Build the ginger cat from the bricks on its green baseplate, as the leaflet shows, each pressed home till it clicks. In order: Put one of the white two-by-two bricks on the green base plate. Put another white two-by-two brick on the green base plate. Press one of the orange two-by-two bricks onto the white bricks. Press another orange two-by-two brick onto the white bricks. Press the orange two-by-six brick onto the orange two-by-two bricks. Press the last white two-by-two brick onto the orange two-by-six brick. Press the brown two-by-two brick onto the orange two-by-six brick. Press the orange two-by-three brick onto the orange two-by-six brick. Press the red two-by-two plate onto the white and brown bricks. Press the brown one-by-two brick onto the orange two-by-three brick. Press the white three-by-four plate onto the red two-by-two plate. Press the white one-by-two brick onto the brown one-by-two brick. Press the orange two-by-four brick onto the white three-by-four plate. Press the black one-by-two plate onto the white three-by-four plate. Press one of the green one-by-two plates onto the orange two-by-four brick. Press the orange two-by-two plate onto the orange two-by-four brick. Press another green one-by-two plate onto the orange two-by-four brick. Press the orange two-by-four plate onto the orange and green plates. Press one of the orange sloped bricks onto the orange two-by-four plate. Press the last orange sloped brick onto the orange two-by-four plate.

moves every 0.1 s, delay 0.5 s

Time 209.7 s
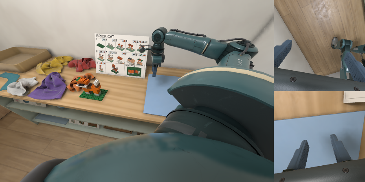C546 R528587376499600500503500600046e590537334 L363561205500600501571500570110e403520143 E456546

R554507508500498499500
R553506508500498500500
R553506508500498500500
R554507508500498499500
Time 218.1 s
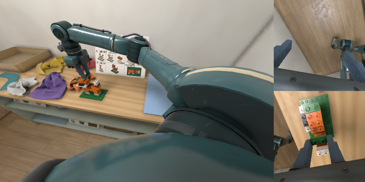C546 R427579356501600499517500599032e500537345 L363561205500600500571500570110e403520143 E456546

R500501500500501500500
R499503500
R499504500500501500500
R499503500
R498503500
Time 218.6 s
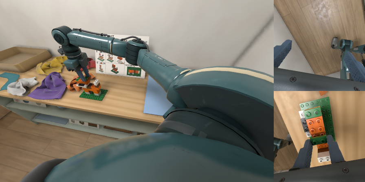C546 R426582356500600500517500599032e499539344 L363561205500600501571500570110e403520143 E456546

R498503500
R498503501
R499503501
R499505500
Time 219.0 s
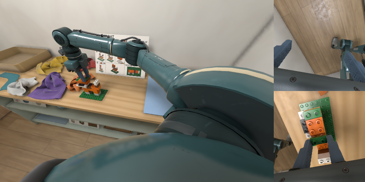C546 R425583356500600500518500598032e499540344 L363561205500600501571500570110e403520143 E456546

R499507500
R500507500
R500507500
R500507501
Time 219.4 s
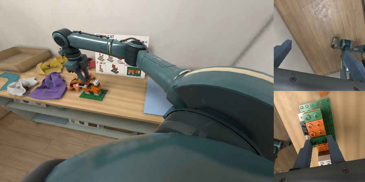C546 R424584356500600500518500598032e498540344 L363561205500600501571500570110e403520143 E456546

R500506501
R500504501
R500502501
R500501500
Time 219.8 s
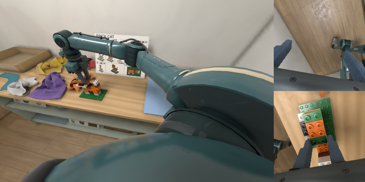C546 R424586356500600500518500598032e498541344 L363561205500600501571500570110e403520143 E456546

hold
hold
R500501500500500500514
R500501500500500500509
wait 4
